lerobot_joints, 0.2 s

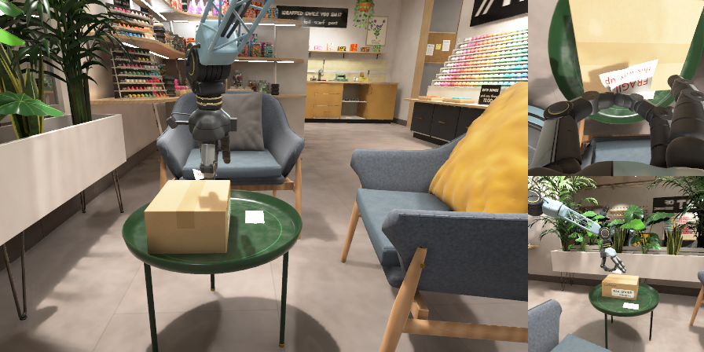R joints -16 58 -35 69 -152 -53 -151, 936 -67 586, 13 -12 -98, 66 -73 17, 0, tips 0 -14 158, 30 94 177, 0 5 161, -30 104 173. Torso joints 163. Camera 321 437 815, 63 -73 -28, -75 -66 2
{"j1.pos": -15.6, "j2.pos": 58.1, "j3.pos": -34.6, "j4.pos": 68.6, "j5.pos": -151.6, "j6.pos": -53.4, "j7.pos": -151.0, "grip.pos": 0, "thumb_x.pos": 0.0, "thumb_y.pos": -13.6, "thumb_z.pos": 157.8, "index_x.pos": 30.3, "index_y.pos": 94.5, "index_z.pos": 176.5, "middle_x.pos": 0.0, "middle_y.pos": 5.0, "middle_z.pos": 160.9, "ring_x.pos": -30.3, "ring_y.pos": 104.3, "ring_z.pos": 172.6, "t1.pos": 163.4}

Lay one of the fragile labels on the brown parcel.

{"j1.pos": -19.3, "j2.pos": 63.7, "j3.pos": -40.8, "j4.pos": 60.7, "j5.pos": -147.5, "j6.pos": -57.5, "j7.pos": -146.1, "grip.pos": 0, "thumb_x.pos": 0.0, "thumb_y.pos": 5.1, "thumb_z.pos": 145.4, "index_x.pos": 30.3, "index_y.pos": 94.6, "index_z.pos": 176.5, "middle_x.pos": 0.0, "middle_y.pos": -24.5, "middle_z.pos": 136.9, "ring_x.pos": -30.3, "ring_y.pos": 108.1, "ring_z.pos": 169.8, "t1.pos": 162.1}
